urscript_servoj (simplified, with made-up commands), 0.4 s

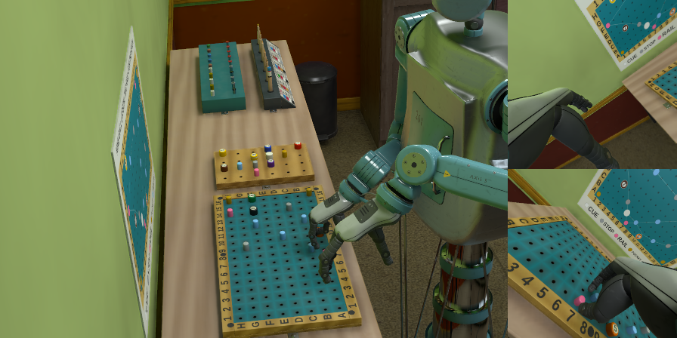R joints -2 12 -46 118 -29 -83 55, 334 -85 61, 6 -1 -100, 98 -17 6, 15, tips 15 25 124, 15 66 126, 6 43 66. L joints 88 84 -80 129 66 -69 50, 416 344 328, 0 0 -100, -100 0 0, 96, tips 15 12 123, 21 -106 124, 4 -106 125. Torso joints 439. Base. Camera 815 1382 1189, -18 -84 -51, -97 25 -6
right: servoj([-0.0352, 0.2112, -0.8011, 2.0597, -0.4989, -1.4531, 0.9638])
right: rq_move(216)
right: set_thumb([0.015, 0.025, 0.124])
right: set_index([0.015, 0.066, 0.126])
right: set_middle([0.006, 0.043, 0.066])
left: servoj([1.5407, 1.4613, -1.4027, 2.2570, 1.1446, -1.2058, 0.8699])
left: rq_move(0)
left: set_thumb([0.015, 0.012, 0.123])
left: set_index([0.021, -0.106, 0.124])
left: set_middle([0.004, -0.106, 0.125])
set_torso([0.439])
set_base([0.000, 0.000, 0.0000])

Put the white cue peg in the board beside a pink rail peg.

right: servoj([-0.0844, 0.3824, -0.6743, 2.2094, -0.3661, -1.4511, 0.9521])
right: rq_move(206)
right: set_thumb([0.015, 0.023, 0.124])
right: set_index([0.015, 0.071, 0.126])
right: set_middle([0.006, 0.044, 0.072])
left: servoj([1.5403, 1.4618, -1.4031, 2.2578, 1.1438, -1.2055, 0.8707])
